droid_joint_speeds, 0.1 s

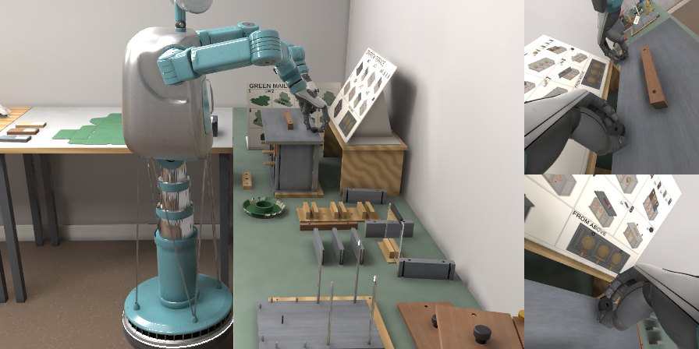R joints 113 23 -118 106 64 -78 114, 515 -125 229, 0 -1 -100, 90 -44 1, 29, tips 15 25 124, 24 68 125, 6 68 125. L joints 101 43 -105 99 93 -43 -1, 513 122 228, 1 1 -100, -55 83 1, 28, tips 15 -26 125, 24 -68 126, 7 -69 126. Torso joints 375. Base. Camera 238 -2033 788, 5 93 -36, 100 -4 2

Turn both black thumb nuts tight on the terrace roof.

[0.06, 0.51, -0.08, 0.26, -0.26, 0.95, -1.25, 0.70, 0.000, 0.000, 0.000, 0.000, 0.000, 0.000, 0.000, 0.000, 0.000, 0.41, -0.18, -0.49, 0.46, -1.43, -0.28, 2.80, 0.71, 0.000, 0.000, 0.000, 0.000, 0.000, 0.000, 0.000, 0.000, 0.000, -0.002, 0.000, 0.000, 0.00]
